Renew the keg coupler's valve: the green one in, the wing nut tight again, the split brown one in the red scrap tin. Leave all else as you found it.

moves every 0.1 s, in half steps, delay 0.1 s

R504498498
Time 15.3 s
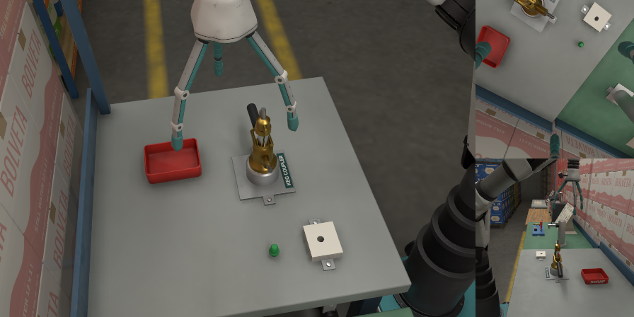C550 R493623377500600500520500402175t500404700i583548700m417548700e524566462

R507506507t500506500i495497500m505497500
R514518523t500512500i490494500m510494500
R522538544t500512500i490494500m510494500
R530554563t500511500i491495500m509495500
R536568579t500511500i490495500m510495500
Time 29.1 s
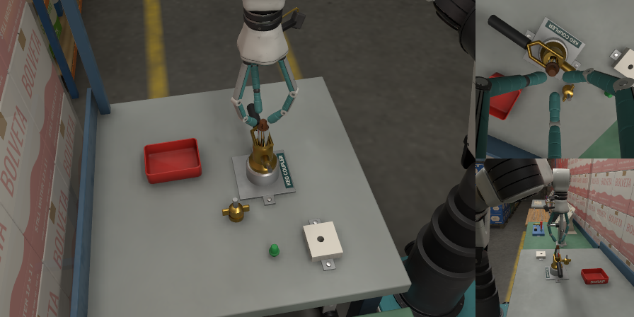C550 R506658410499600500520500402025t500481700i517509700m484509700e530584497

R504536504t500503500i497499500m503499500
R504522498t500505500i495498500m505497500
R504512498t500505500i495497500
Rt500505500i495497500m504497500
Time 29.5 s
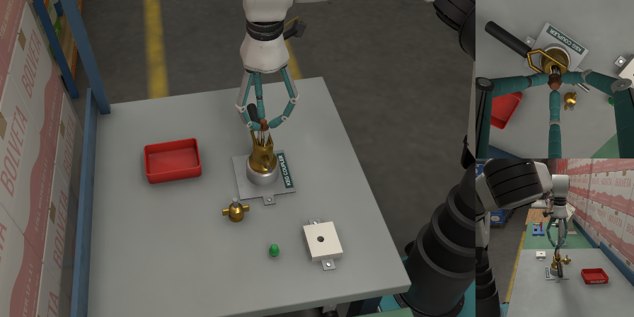C550 R507663411500600500520500402017t500485700i513508700m487507700e531587499

Rt500505500i495497500m505497500
Rt500501500i499499500m501499500
Rt500509496i488493494m512493494
Rt500518492i477486488m523487488
Rt500524489i470482484m530483484
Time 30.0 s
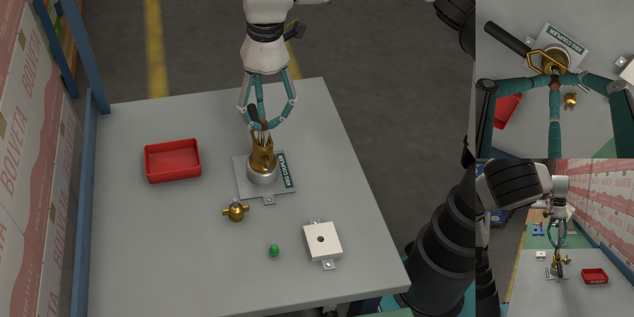C550 R506664411500600500520500402009t500489699i510506699m490505699e530587499

Rt500523490
R502488498t500522491
R502478498
R500460498e510482503
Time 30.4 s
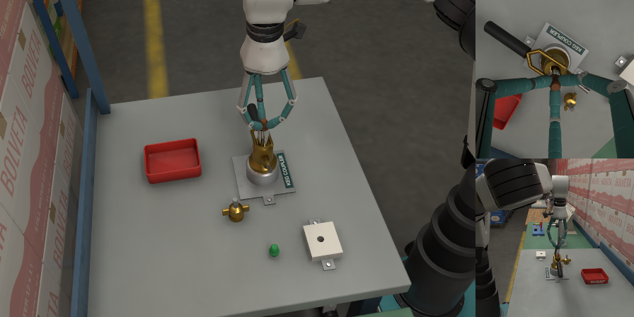C550 R506664411500600500520500402008t500490698i509506699m491506699e530587499

R492450499
R462458504
R429478511
R399512516
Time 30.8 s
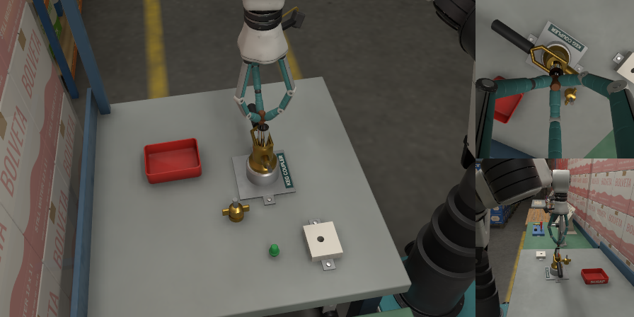C550 R503657412499600500520500402008t500490698i509506699m491506699e531585499

R381542517e474532484
R375564520e470538481
R375576520e468542477
R377586520e465546473
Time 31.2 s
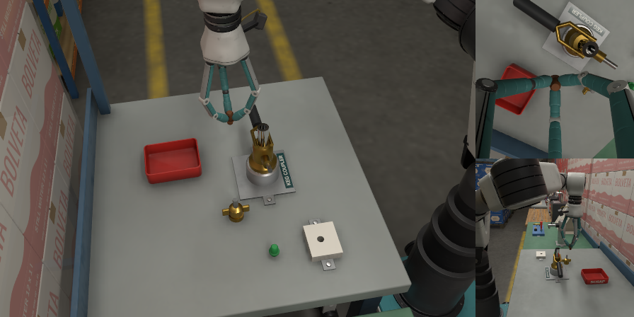C550 R488662414500600500520500402008t500490698i509506699m491506699e528588496

R381590519
R389588518
R401584517
R421572513
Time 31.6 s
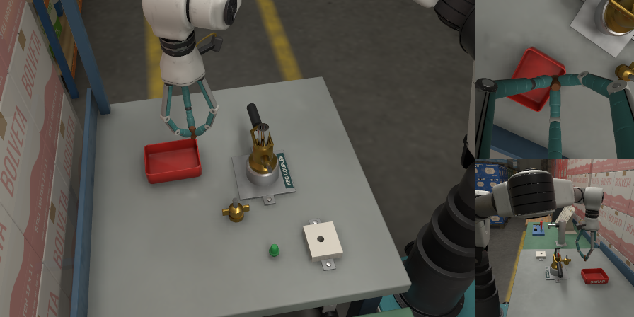C550 R468675417501600500520500402008t500490698i509506699m491506699e522595491

R443558509
R466536503
hold
hold
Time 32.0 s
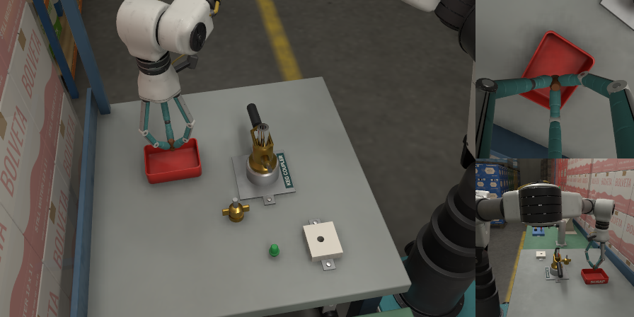C550 R457686419500600500520500402008t500490698i509506699m491506699e518601487

hold
Rt500521492i470481484
hold
R504500500
R504516498e498506498
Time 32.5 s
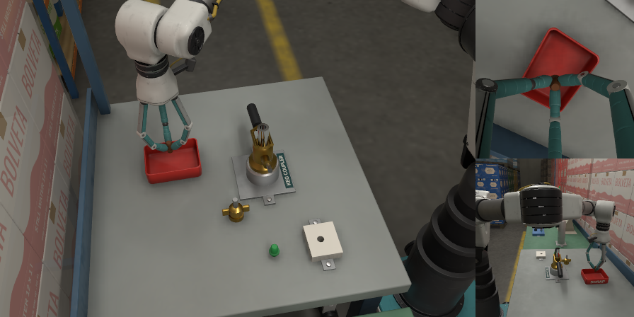C550 R456687419500600500520500402008t500490698i509506699m491505699e518601487

R504532498e496512496
R504544498e493518495
R502546500
R502538500
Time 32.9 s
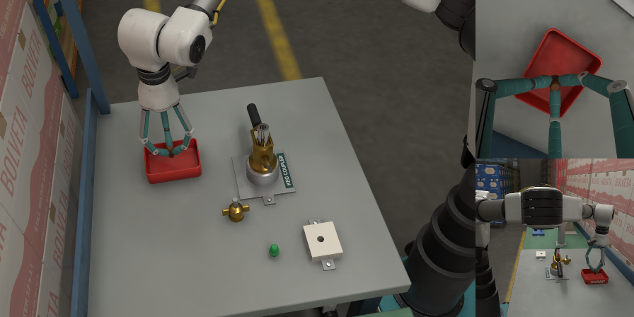C550 R457692419500600500520500402008t500490698i509506699m491505699e518602487

R502528500t500516494i477485489m522487490
R502518498t500505498i492495497m508496497
R504512498t500499500i501500500m499500500
Rt500499500i501501500m499501500
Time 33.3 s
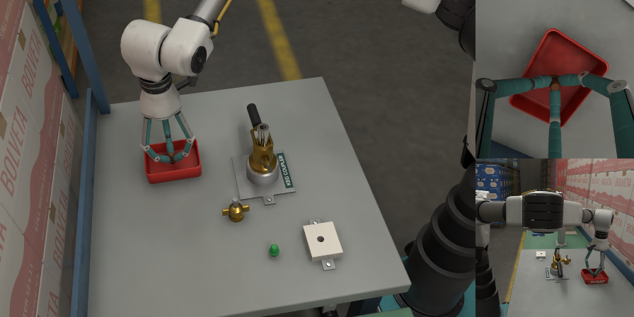C550 R456697419500600500520500402010t500488698i510506699m490506699e517605487

Rt500499500i501501500m499501500
Rt500498500i501501500m499501500
Rt500496500i503501500m497501500
Rt500497500
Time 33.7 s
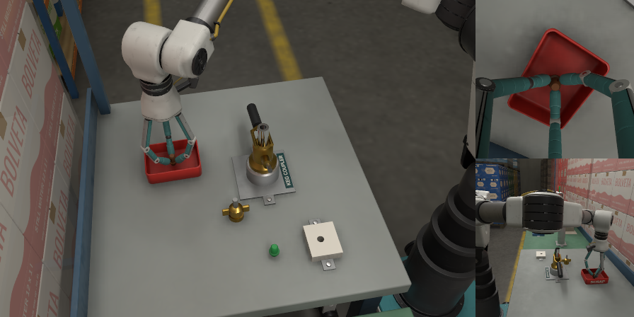C550 R457697419500600500520500402014t500486698i512508700m489507699e517605487

Ri503501500m497502500
Rt500498501i502501500m498501500
R502492498m498501500
R504474498
R509452491t500498500i501501500m498501500
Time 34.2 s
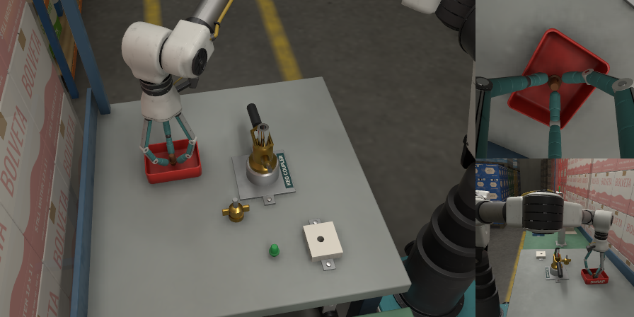C550 R457697419500600500520500402022t500483699i515509700m485509699e517605487

R527434471
R549428449e501464492
R573436425i501500500e498460480
R588450407
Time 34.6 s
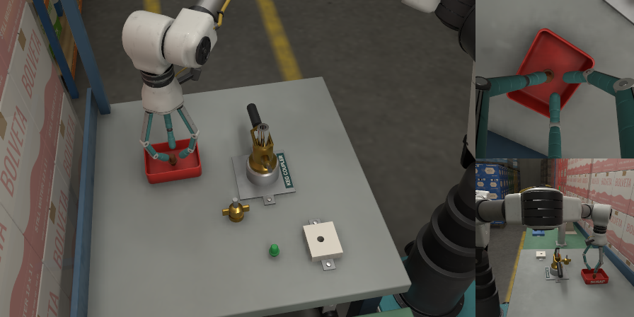C550 R459689416499600500520500402025t500481699i516510700m483510699e518602487

R599468398
R602480394
R604488394e483484451
R604494392e483482445
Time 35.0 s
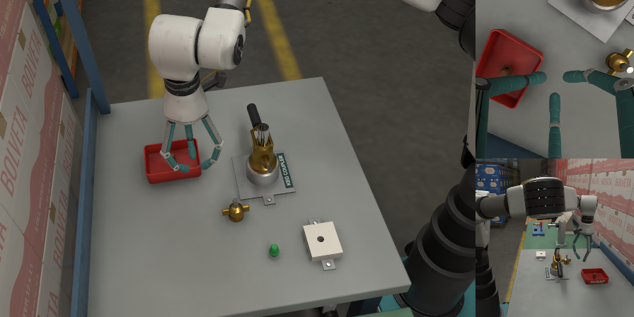C550 R473683401499600500520500402026t500481699i517510700m483510699e516597481

R604500392e480486436
R604504392e479490430
R604508392e479494422
R604514394e480496416
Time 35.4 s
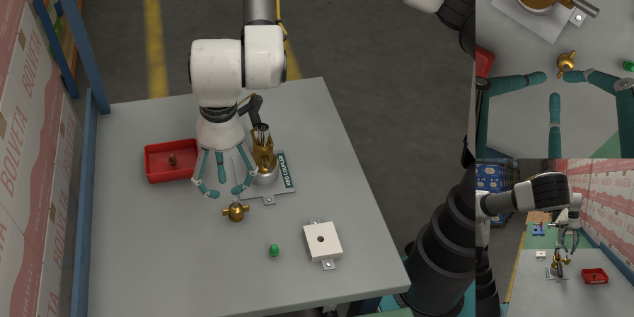C550 R489683385499600500520501402026t500481699i517510700m483510699e513594471

R597518400e482500417
R590524409e484506419
R570530429e488510433
R551532449
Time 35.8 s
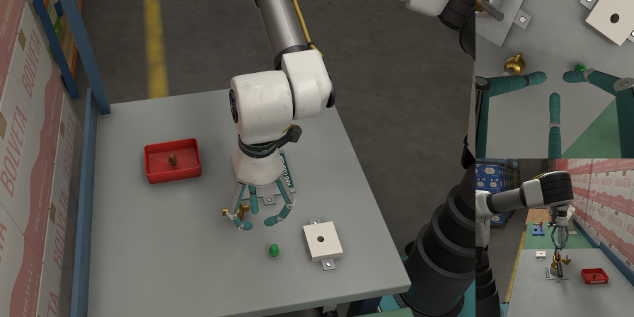C550 R506686367499600501520501402026t500481699i517510700m483510699e510593454

R531524471
R517514486
hold
hold
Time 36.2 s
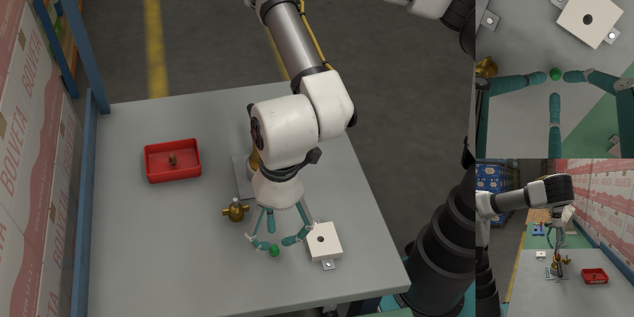C550 R510690362499600500520501402026t500481699i517510700m483510699e509594451

hold
R502498498
R502500498
R502510498
R502522498
R502532498
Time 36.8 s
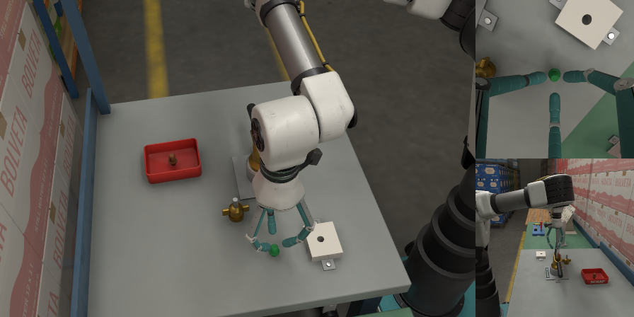C550 R511691362500600500520500402026t500481699i517510700m483510699e509595451

R502534498
R502530498
R502522498t500502500i497498500m502499500
R502514498t500504500i495497500m504498500
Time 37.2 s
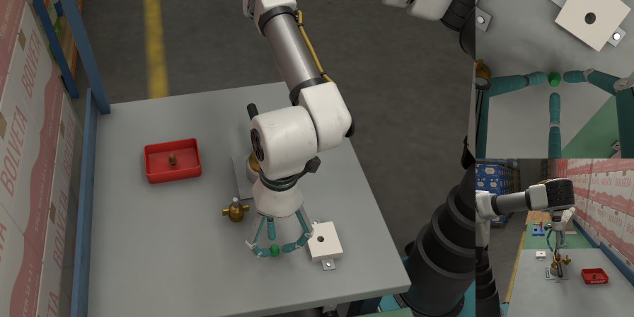C550 R510696362500600500520500402026t500481699i517510700m483510699e508598450

R502508498t500504500
Rt500504500i495497500m504498500
Rt500504500i495497500m504498500
Rt500504500m503498500
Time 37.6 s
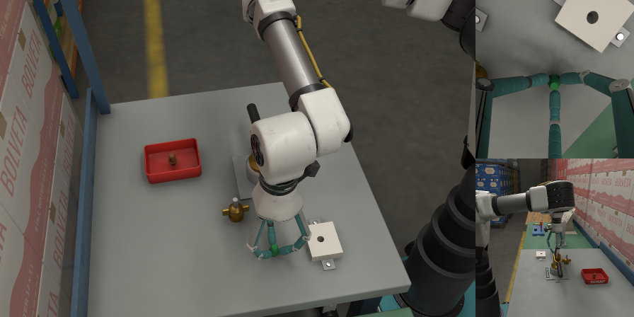C550 R510698362500600500520500402014t500486699i511506700m488507699e508599450

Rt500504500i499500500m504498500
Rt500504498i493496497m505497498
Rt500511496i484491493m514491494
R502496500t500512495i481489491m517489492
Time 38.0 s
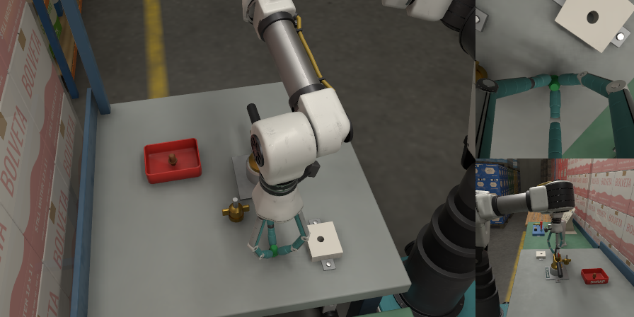C550 R510698362500600500520500402010t500488699i509505700m490507699e508599450

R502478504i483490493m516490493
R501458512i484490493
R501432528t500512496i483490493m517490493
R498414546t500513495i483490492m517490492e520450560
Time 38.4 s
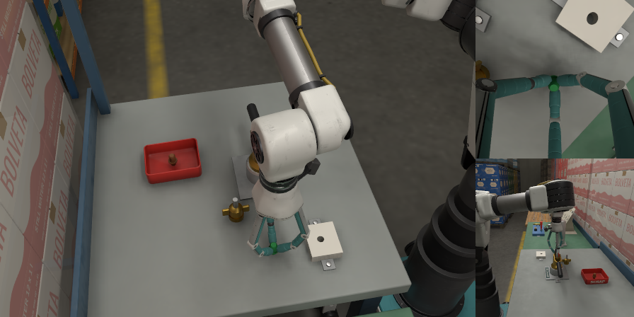C550 R510695363499600500520500402008t500489699i508504699m490506699e509597452

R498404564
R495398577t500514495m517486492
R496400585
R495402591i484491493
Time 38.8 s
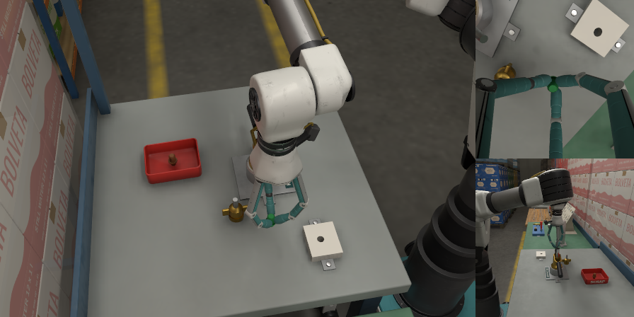C550 R510682371499600500520500402008t500488699i507504699m491508699e512590461

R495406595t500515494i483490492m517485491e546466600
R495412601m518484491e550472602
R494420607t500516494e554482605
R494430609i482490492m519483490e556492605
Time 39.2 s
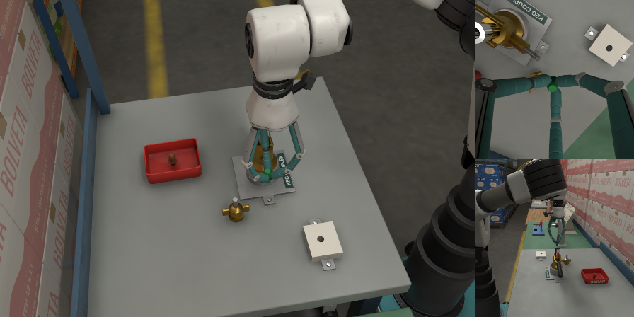C550 R508668386499600500520500402008t500488698i506504699m491507699e519585477

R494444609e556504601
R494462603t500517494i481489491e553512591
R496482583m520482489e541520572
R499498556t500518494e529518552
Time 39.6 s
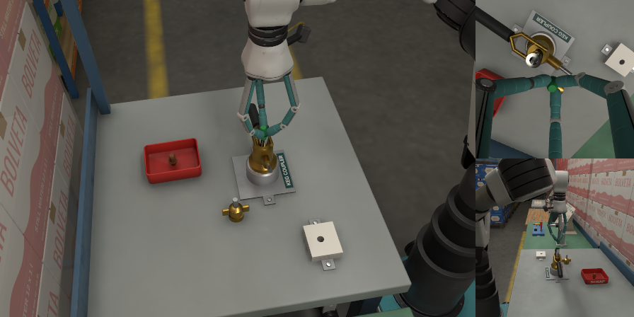C550 R507658404499600499520500402007t500488698i506504699m490507699e527584493

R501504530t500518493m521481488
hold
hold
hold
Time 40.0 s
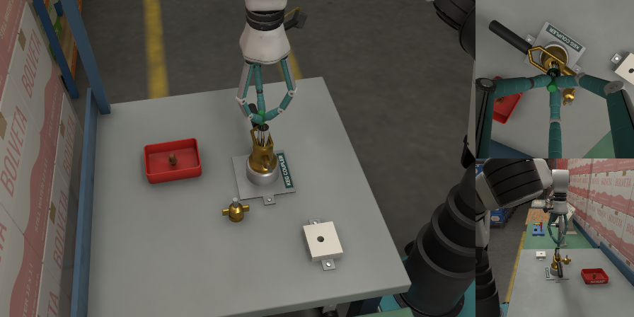C550 R506658411500600500520500402007t500488698i506504699m490506699e531586499

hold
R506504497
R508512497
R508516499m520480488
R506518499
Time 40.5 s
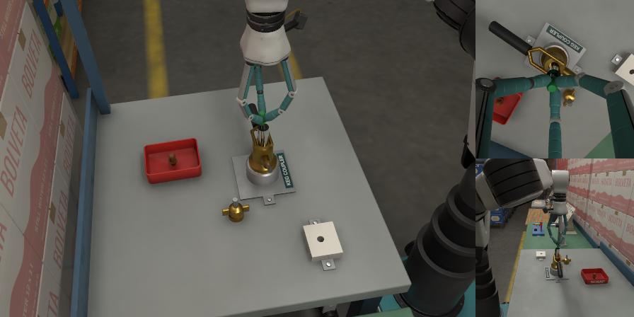C550 R507660411500600500520500402007t500488698i506504699m490506699e530586499

R504518500
R504518498
R502514498i484489492
hold
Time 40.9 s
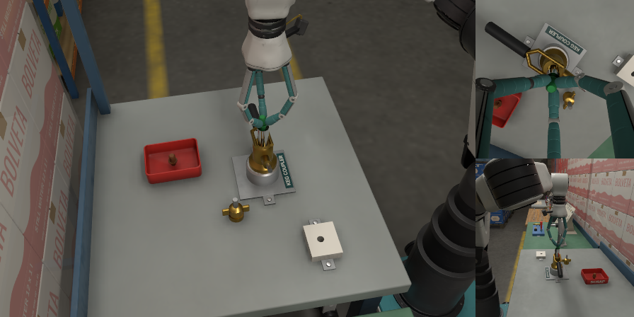C550 R507662411499600500520500402007t500488698i504504698m489505699e530588499

hold
Rt499518493i485488492m522482488
hold
hold
R502514500t499519493i486488493
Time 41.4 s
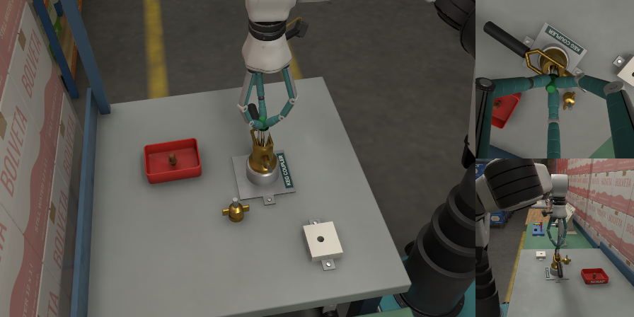C550 R507663411499600500520500402007t500487698i505503698m489505699e530588499

R502526500
R502534500
R502538500500500498500
R502532500i480488490m523488490
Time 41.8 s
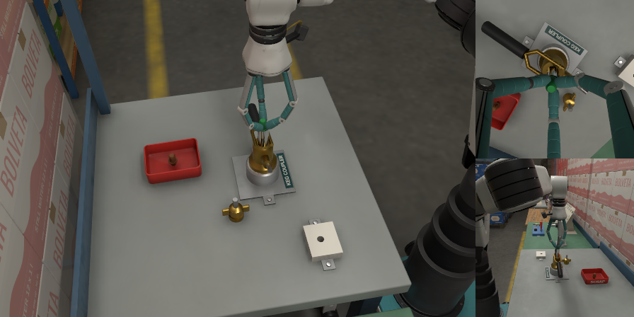C550 R507664411499600500520500402007t500487698i505503698m489504698e530589499

R500528500t500515495i485491493m518491493
R500512500t500505499i495497499m506497499
R500498500t500499500i501500501m500500501
R502494500t500498500i501500501m499500501
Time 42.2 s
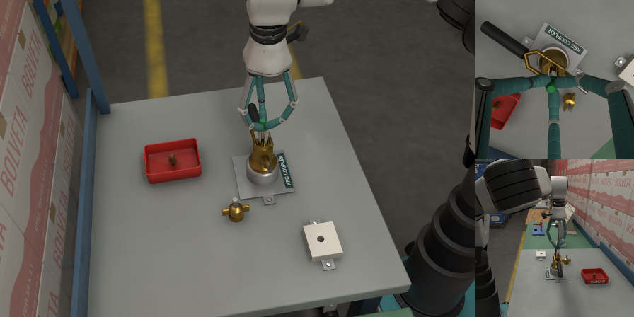C550 R507665411499600500520500402008t500487698i505503697m489505697e530589500

R502494500t500498500i501500500m498500501
Rt500498500i502500500m498500500e507494505
Ri501500500m498500500
hold
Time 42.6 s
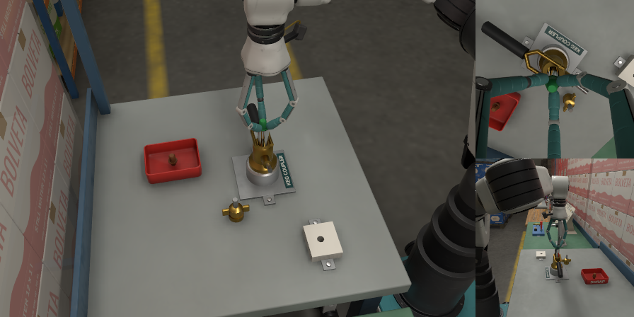C550 R507664411500600500520500402014t500484698i508505698m487506698e530589500

Rt500502500
R504494498t500502500
R502474496
R499454490t500498500i503502500m499501500
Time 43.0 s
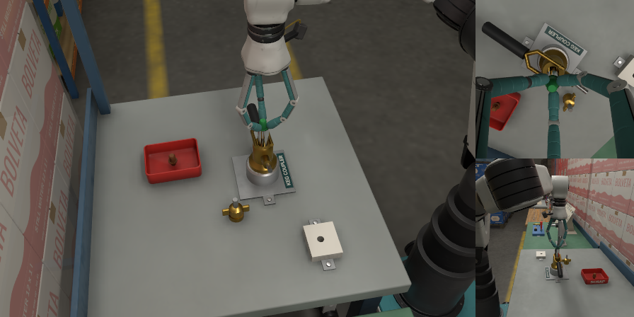C550 R507663411500600500520500402014t500485698i508505698m486506698e530588499

R482448463t500491501i512507501m493505501
R466460433t500490501i513508501m492506501
R451502410t500492501i510506501m493505501e450488414
R446544401e443506409
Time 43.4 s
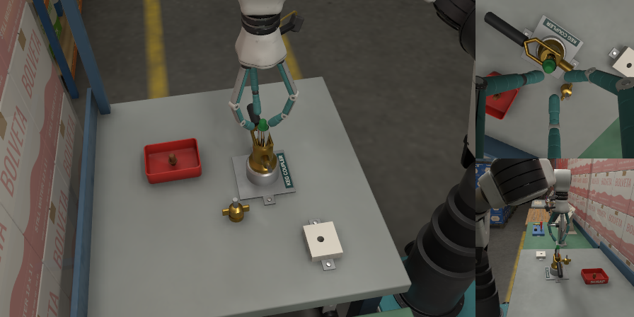C550 R504657405500600500520500402034t500476699i520512699m480511699e528585495

R451582406e444524413
R456604416
R463612431
R471612445
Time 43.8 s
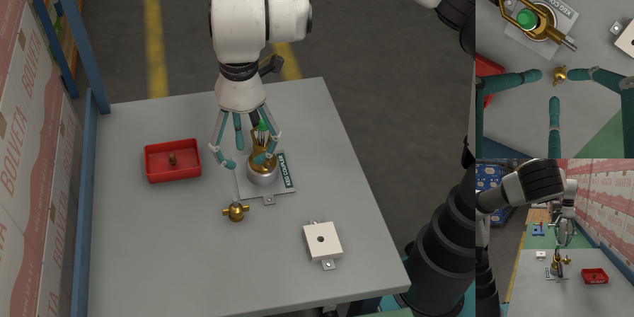C550 R496669391501600501520500402038t500474699i522513699m478512699e519587480

R480596462
R490578475
R497548486
hold
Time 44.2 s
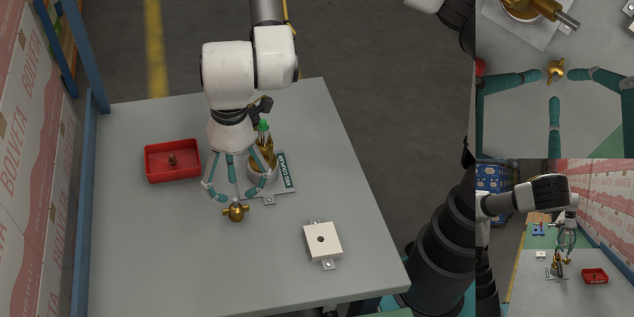C550 R492684385501600500520500402039t500474699i522513699m478512699e514595473

hold
hold
hold
R502518500e498506498
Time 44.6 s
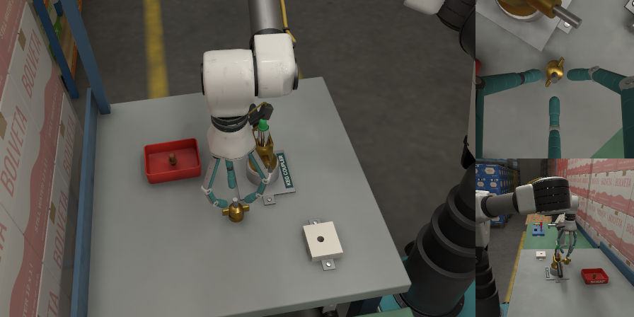C550 R492686385500600500520500402039t500474699i522513699m478512699e513597472

R504536500
R504552500
R504556498
R502548498
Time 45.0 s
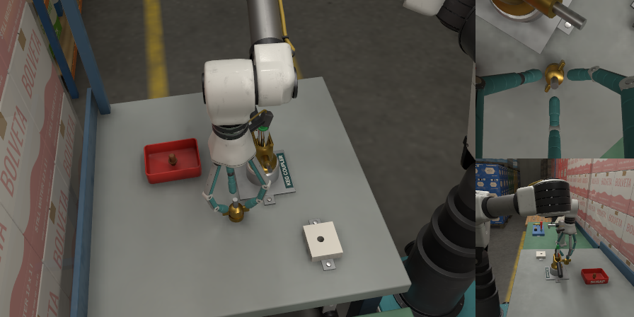C550 R492692385500600500520500402039t500474699i522513699m478512699e512598472

R502536498t500503500i498499500m503499500
R502524500t500505500i496498500m504498500
R502514500m504498500
Rt500505500i496497500m504498500
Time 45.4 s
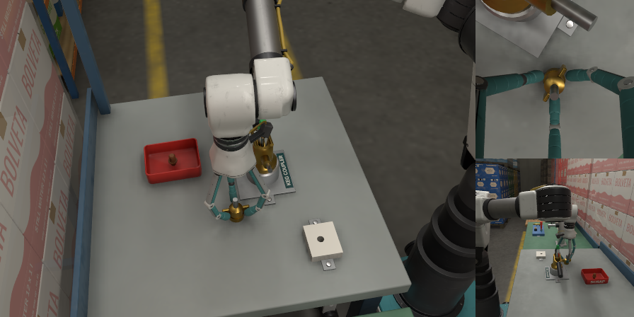C550 R492698385500600500520500402032t500478699i519511699m481511699e511602471

Rt500505500i496497500m504498500
Rt500501500i499499500m501499500
Rt500505498i493496497m507496497
Rt500513495i483491493m517490493
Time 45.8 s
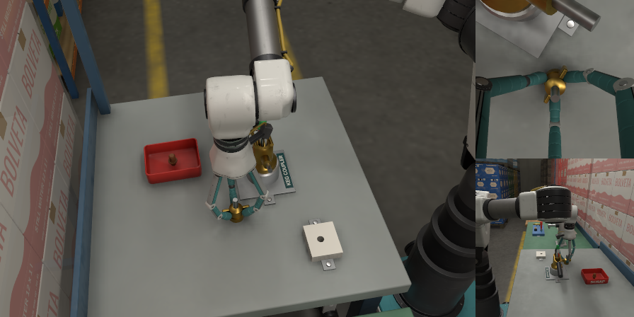C550 R492699385500600500520500402025t500481699i516509699m484510700e511603471

Rt500520492i475486489m525485489
R504494500t500519493i476486490
R504476502t500518494
R507450505e509474513
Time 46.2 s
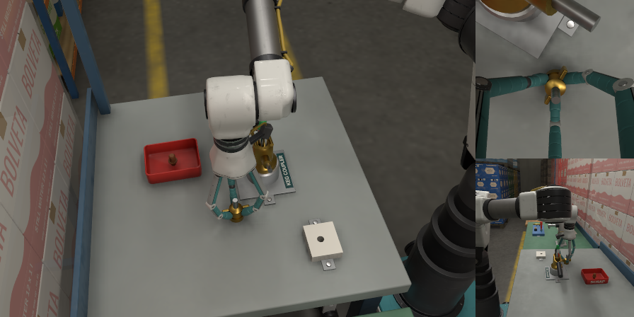C550 R492699385500600500520500402020t500484698i514508698m485509698e511603472

R509420513e516458521
R514396521t500511497i485492495m517489494e523446530
R521380530e530444543
R526370538t500513496i482490493m519487492e537440549
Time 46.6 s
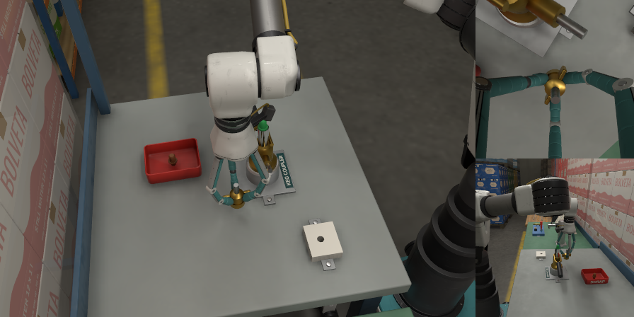C550 R493687387500600500520500402020t500484698i514508698m485509699e513597474

R529366548t500516495i479489492m522486491
R533366553t500518494i477488490m524484489
R538372561
R543384568e553462567
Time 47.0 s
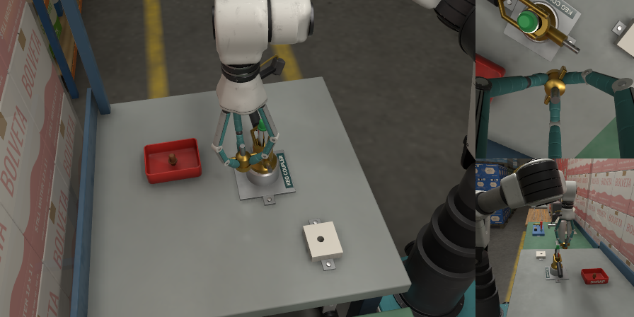C550 R498664396500600499520499402020t500484698i514508698m485509699e521586485

R546410578e557472575
R548440582
R538476567
R526502546
